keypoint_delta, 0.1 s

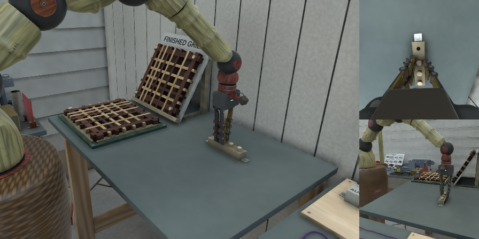R 173 485 1007, 1 100 0, 78 -1 62, 26. Base. Camera 1386, 1 39 92, 100 -2 0

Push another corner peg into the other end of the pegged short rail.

R500500500520499516479500483 B500500500
